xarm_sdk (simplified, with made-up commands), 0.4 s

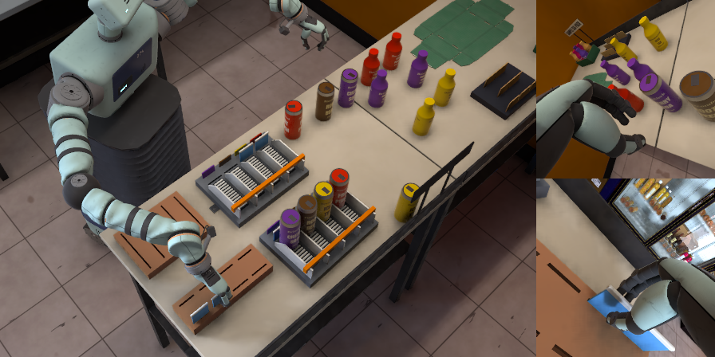R 706 -434 75, 0 0 -100, 95 -30 0, 19, tips 12 23 105, 20 55 105, 5 55 105. L 551 341 213, 0 0 -100, -83 -56 0, 23, tips 13 -22 104, 20 -57 105, 5 -57 105. Base. Camera 1129 -915 1511, -29 49 -82, 86 51 0
right.set_servo_cartesian([705.9, -433.8, 74.6, 179.9, -0.1, 72.5])
right.set_gripper_position(201)
right.move_thumb(12.3, 23.3, 104.5)
right.move_index(19.8, 54.8, 105.5)
right.move_middle(5.5, 55.1, 105.0)
left.set_servo_cartesian([551.0, 341.0, 213.0, -179.8, -0.1, -56.0])
left.set_gripper_position(240)
left.move_thumb(12.6, -21.7, 104.4)
left.move_index(20.3, -57.2, 105.3)
left.move_middle(5.3, -57.0, 105.5)
base.move(0.0, 0.0, 0.0)

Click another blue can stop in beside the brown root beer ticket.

right.set_servo_cartesian([705.0, -432.1, 74.8, 179.9, -0.1, 72.5])
right.set_gripper_position(128)
right.move_thumb(13.3, 30.3, 104.5)
right.move_index(18.8, 51.8, 105.4)
right.move_middle(3.5, 50.1, 105.0)
left.set_servo_cartesian([551.2, 341.0, 212.9, -179.7, -0.1, -56.1])
left.set_gripper_position(239)
left.move_thumb(12.2, -20.9, 103.9)
left.move_index(20.3, -57.1, 105.3)
left.move_middle(4.6, -57.3, 105.2)
